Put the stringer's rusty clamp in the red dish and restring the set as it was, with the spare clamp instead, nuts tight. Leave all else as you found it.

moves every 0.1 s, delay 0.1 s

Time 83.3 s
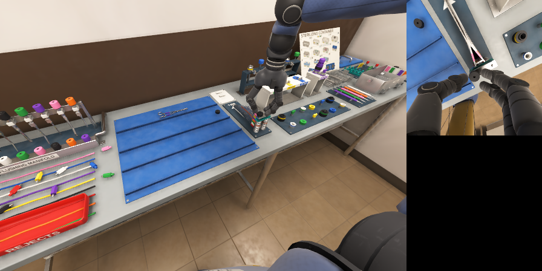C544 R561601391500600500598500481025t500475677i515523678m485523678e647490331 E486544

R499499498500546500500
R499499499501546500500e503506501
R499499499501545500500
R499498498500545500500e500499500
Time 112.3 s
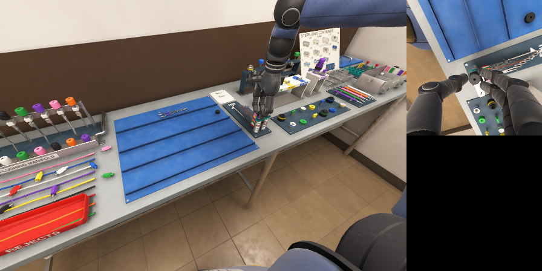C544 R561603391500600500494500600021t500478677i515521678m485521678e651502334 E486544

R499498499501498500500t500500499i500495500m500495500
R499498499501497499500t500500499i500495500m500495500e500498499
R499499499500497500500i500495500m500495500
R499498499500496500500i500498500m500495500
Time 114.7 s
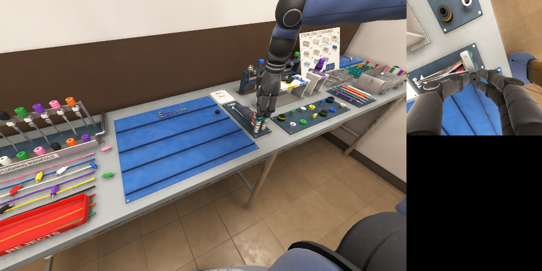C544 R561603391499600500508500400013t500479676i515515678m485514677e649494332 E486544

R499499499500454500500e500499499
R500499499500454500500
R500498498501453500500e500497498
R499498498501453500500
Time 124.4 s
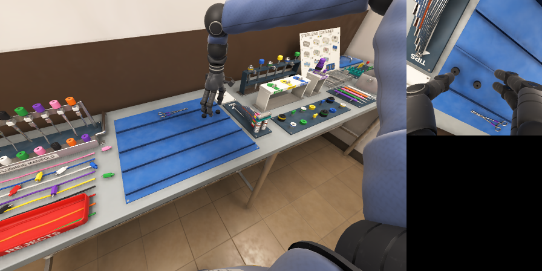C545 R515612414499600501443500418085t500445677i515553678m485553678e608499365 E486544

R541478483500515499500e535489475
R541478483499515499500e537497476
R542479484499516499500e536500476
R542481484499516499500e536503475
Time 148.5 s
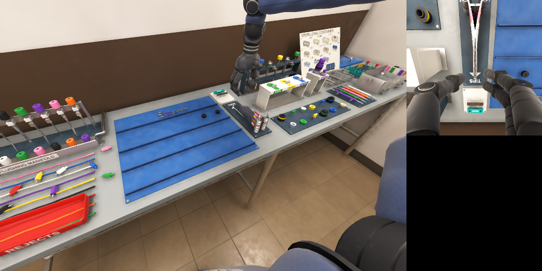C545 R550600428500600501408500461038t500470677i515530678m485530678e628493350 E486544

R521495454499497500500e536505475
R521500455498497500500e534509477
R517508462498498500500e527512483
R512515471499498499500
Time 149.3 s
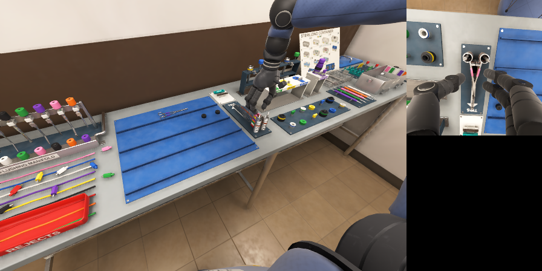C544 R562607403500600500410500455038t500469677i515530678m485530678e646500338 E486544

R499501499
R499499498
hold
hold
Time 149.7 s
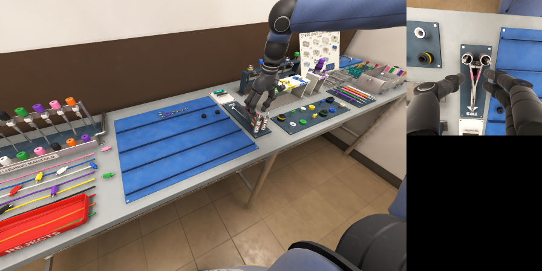C544 R562609403500600500410500455038t500469677i515530678m485530678e646501339 E486544

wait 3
R498499499
hold
hold
R499498499
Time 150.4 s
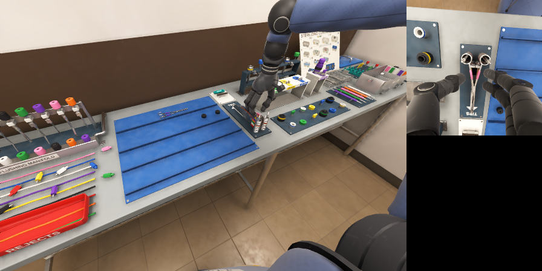C544 R562610404500600500410500455038t500469677i515530678m485530678e646501339 E486544

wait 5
R499503499
R499508499
R499509499
R499506499
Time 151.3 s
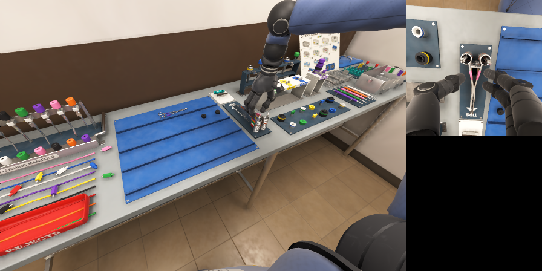C544 R562612404500600500411500455038t500469677i515530678m485530678e646502340 E486544

Re501501500
hold
hold
R499499499
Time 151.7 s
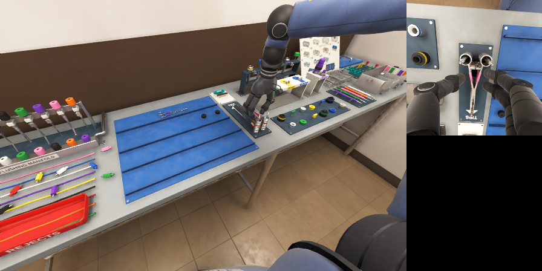C544 R562614404500600500411500455038t500469677i515530678m485530678e646502340 E486544

hold
hold
Rt500505500i500495500m500495500
hold
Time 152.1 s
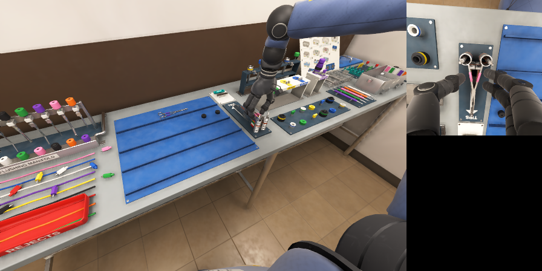C544 R562614404500600500410500455038t500469677i515530678m485529678e646502340 E486544

Rt500505500i500495500m500495500
Rt500505500i500495500m500495500
Rt500505500i500495500m500495500
Rt500505500i500495500m500495500
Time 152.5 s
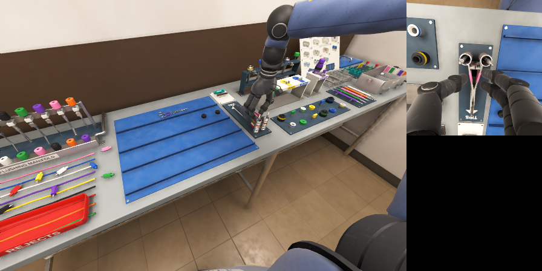C544 R562614404500600500410500455023t500477677i515522678m485522678e646502340 E486544

Rt500505500i500495500m500495500
Rt500501500i500499500m500495500
Rm500495500
Rm500495500
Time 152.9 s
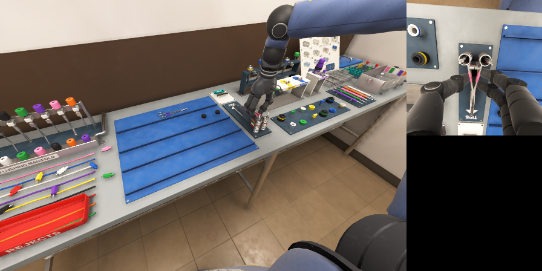C544 R562614404500600500410500455018t500479677i515522679m485516678e646502340 E486544

Rm500495500
Rt500503499i500497499m500499500
Rt500507497i500494498m500498498
Rt500511496i500492497m500495497
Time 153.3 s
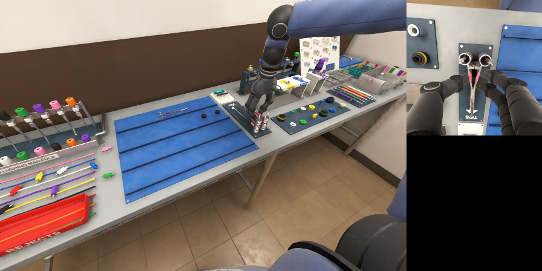C544 R562614404500600500410500455016t500479677i515521678m485515678e646502340 E486544

R499495499i500491497m500494497
R499490499
R499482498
R499473498m500494498
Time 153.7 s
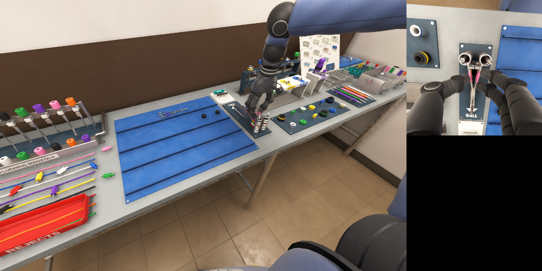C545 R562610404500600500410500455015t500481676i515521678m485514677e646501339 E486544

R498468498e500488493
R497467496500500500500e498486493
R491474488e499490495
R481488476e498495499
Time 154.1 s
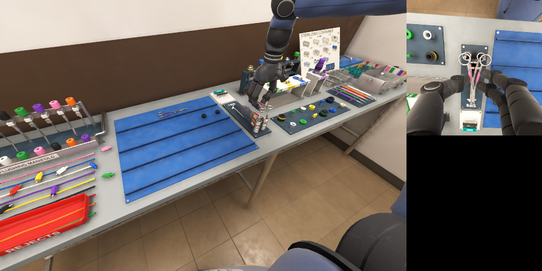C544 R560597401500600500410500455015t500480676i515520678m485515677e646495336 E486544

R475502468e497499502
R472511466e496502505
R473521467e496507509
R477531471e495512512
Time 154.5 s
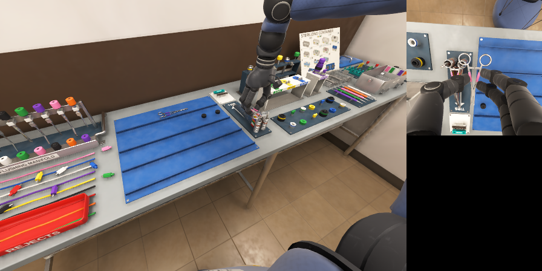C544 R550600389500600501410501455015t500480676i515520678m485515677e644494337 E486544

R481536476e494515514
R484536479e496516513
R487531484e497516512
R492524490e500513508
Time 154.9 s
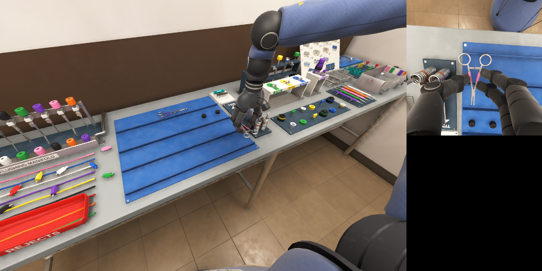C544 R543616379501600500410501455015t500480676i515520678m485515677e640498343 E486544

R496519494e500511506
R497518496e502511505
R499515497
R499509499
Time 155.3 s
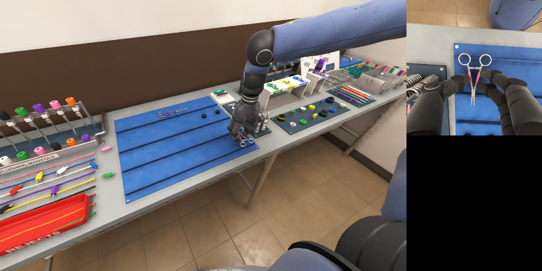C544 R541626377500600500410500455015t500480676i515520678m485515677e638502347 E486544

R499504499
hold
hold
hold
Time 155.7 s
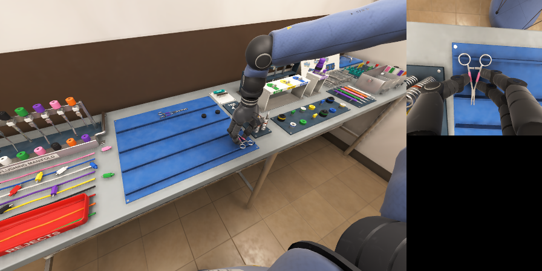C544 R541628377500600500410500455015t500480676i515520678m485515678e638504348 E486544

hold
Rt500504499i500496499m500497499
Rt500499500i500499500m500499500
Rt500499500i500502500m500502500
Rt500498500i500503500m500503500
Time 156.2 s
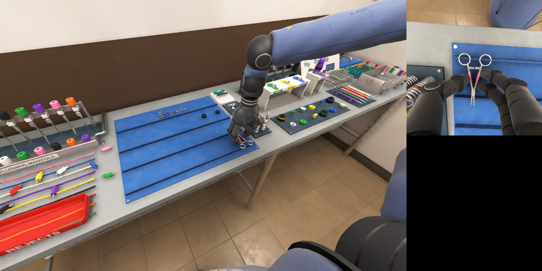C544 R541628377500600500410500455016t500479677i515521678m485515678e638504348 E486544

Rt500497500i500504500m500504500
Rt500492500i500507500m500511500
Rt500492500m500512500
hold
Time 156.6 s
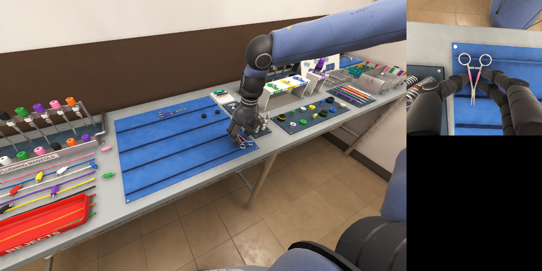C544 R541628377500600500410500455029t500473677i515527678m485522678e638504348 E486544

hold
hold
R499495499
R499490499
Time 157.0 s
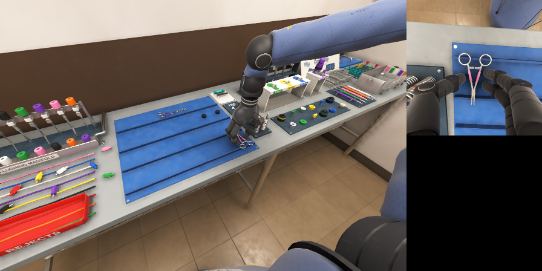C544 R541628377500600500410500455037t500470677i515529678m485529678e638504348 E486544

R501480501
R504468504
R508460509e509486485
R513458516e509485483
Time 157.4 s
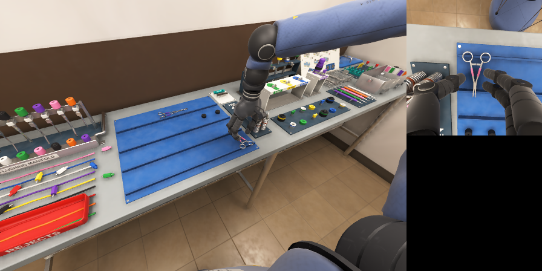C544 R543617379500600500410500455037t500470677i515529678m485529678e641499343 E486544

R517460522e509489485
R520463526e508492487
R523472530e507496491
R527486534e506502496
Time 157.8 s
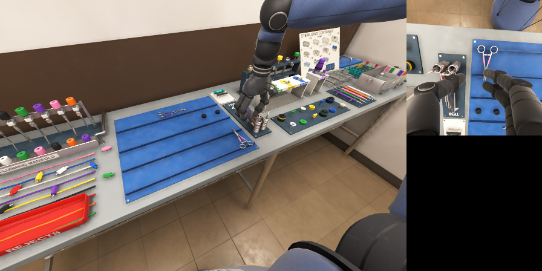C544 R550602388499600500410499455037t500470677i515529678m485529678e644495338 E486544

R526502532e505507500
R521515524e503511503
R513521514
R505522506
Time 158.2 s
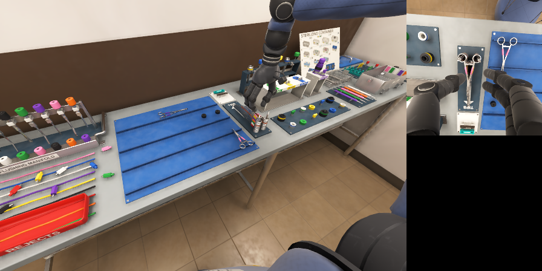C544 R561603403499600499410499456037t500469677i515529678m485529678e646498338 E486544

R500518500
R499511498
R499504499
hold
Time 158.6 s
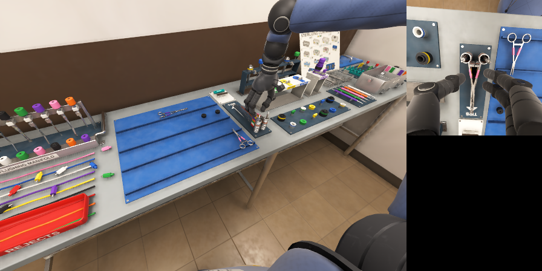C544 R562610404500600500410500455037t500469677i515529678m485529678e646501339 E486544

hold
R499499498
hold
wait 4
R499503499
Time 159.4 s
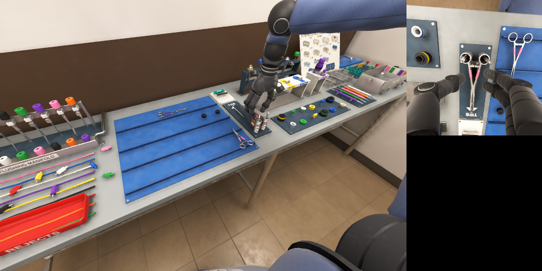C544 R562611404500600500410500455037t500469677i515529678m485529678e646501339 E486544

R499507499
R499508499
R499505499
R499502499
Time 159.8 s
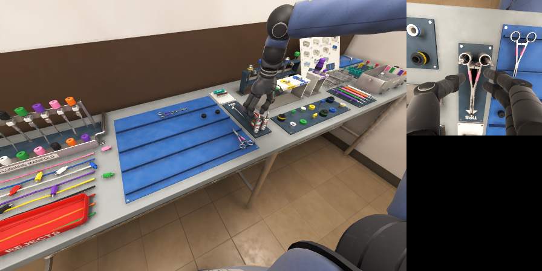C544 R562614404500600500410500455037t500469677i515529678m485529678e646503340 E486544

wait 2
R499498499
Rt500504500i500495500m500497500
Rt500505500i500494500m500496500
Rt500505500i500494500m500496500
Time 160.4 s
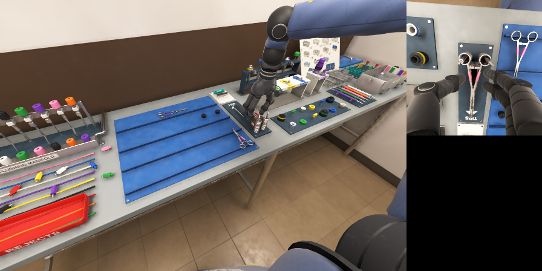C544 R562614404500600500410500455036t500470677i515528678m485529678e646503340 E486544

Rt500505500i500494499m500496500
Rt500505500i500494499m500496500
Rt500505500i500494500m500496500
Rt500505500i500500501m500496500
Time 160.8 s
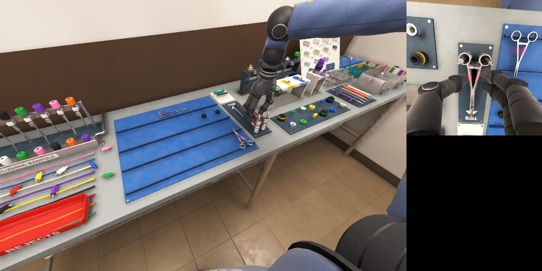C544 R562614404500600500410500455022t500477677i515521678m485523678e646503340 E486544

Rt500499500i500501500m500496500
Rm500496500
Rt500499499m500496500
Rm500496500
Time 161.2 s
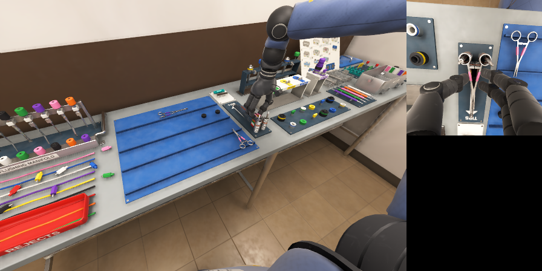C544 R562614404500600500410500455021t500478677i515522679m485519678e646503340 E486544

Rm500496501
Rm500496500
Ri500498500m500500499
Rt500504499i500496499m500498499
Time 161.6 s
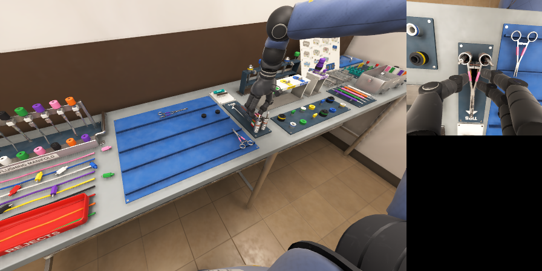C544 R562614404500600500410500455019t500477676i515522678m485515679e646503340 E486544

Rt500505498i500495498
R499497499t500504499i500497499m500498499
R499493499t500504499i500496499m500497499e499496499
R499486498t500504499m500496499
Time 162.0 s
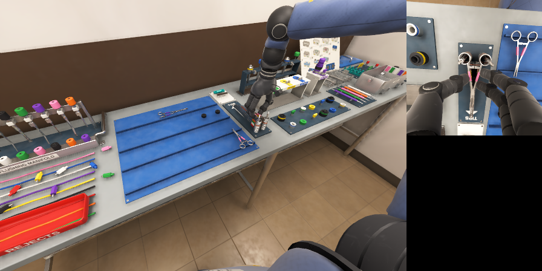C544 R562614404500600500410500455017t500479676i515520678m485515678e646503340 E486544

R499476498t500505499i500495499
R499469498t500506498i500494498m500496498
R499466498m500496498
R496468496t500507498i500493498m500495498e497486495
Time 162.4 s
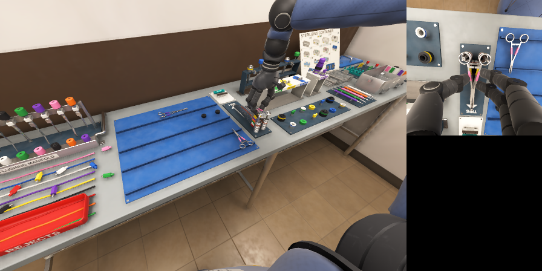C544 R562605404500600500410500456015t500479676i515520678m485514678e646499338 E486544

R485479486e494488499
R473491476t500508498i500493498e492493504
R466503470t500508497i500492497m500494498e490497507
R464511468e489499510
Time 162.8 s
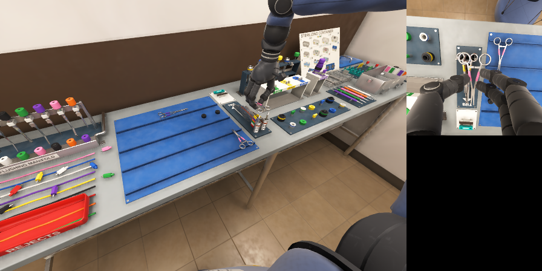C544 R554597396500600501410500455015t500480676i515520678m485514677e642493338 E486544

R465518468e488503513
R467522469e487506515
R468525470e485508517
R468526470e484508518
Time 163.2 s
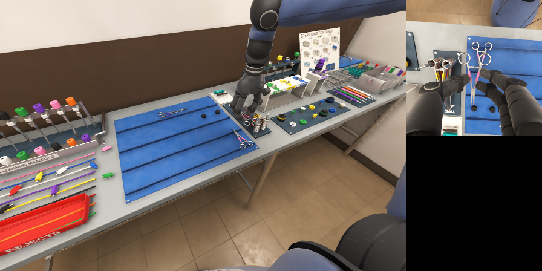C544 R541604384501600501410501455014t500480676i515519678m485514677e637493343 E486544

R469526471e483507518
R472525474e482509518
R480523481e487511515
R488521488e493512511
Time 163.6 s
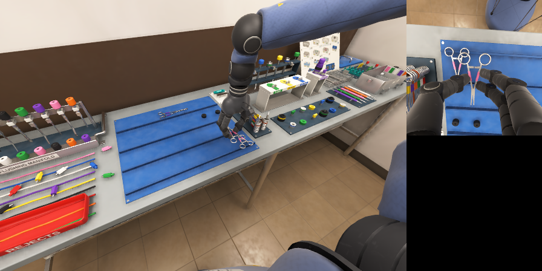C544 R528616372501600501410501455014t500480676i515519678m485514677e627494352 E486544

R493518494e496513509
R497517496e499513507
R498512497
R499507498
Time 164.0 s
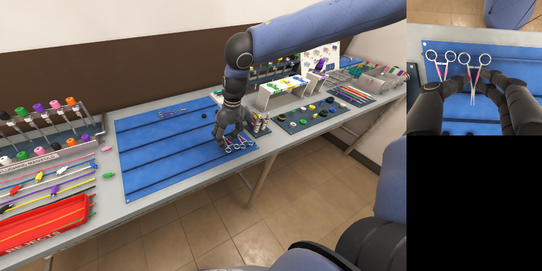C544 R524626369500600500410500455014t500480676i515519678m485514677e623499357 E486544

R499502499
hold
hold
Rt500506498i500495499m500495499
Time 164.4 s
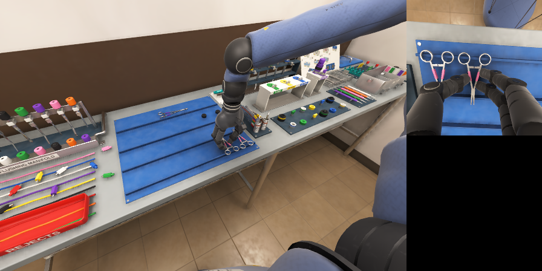C544 R524627369500600500410500455014t500480676i515519678m485514677e623500357 E486544

Rt500502499i500498499m500498499
Rt500499500i500501500m500501500
Rt500498500i500502500m500502500
Rt500497500i500503500m500504500
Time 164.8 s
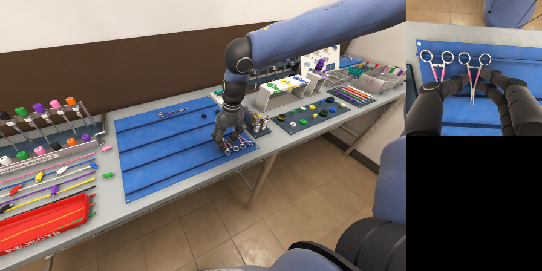C544 R524627369500600500410500455018t500478676i515521678m485515678e623500357 E486544

Rt500496500i500504500m500504500
Rt500492500i500507500m500513500
Ri500506500
hold
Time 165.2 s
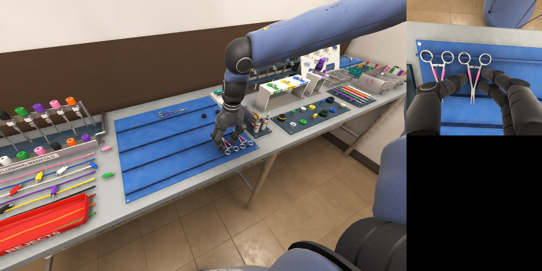C544 R524627369500600500410500455030t500472676i515526678m485523678e623500357 E486544

Ri500502500
R500498499m500502500
R500493499i500501500
R501485500
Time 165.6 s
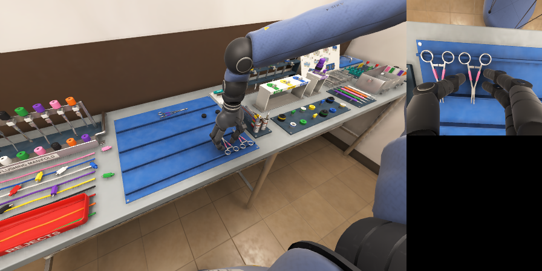C544 R524627369500600500410500455037t500469676i515529678m485529678e623500357 E486544

R506474505
R512466511e517488482
R521465519e522490479
R528468525e525495479
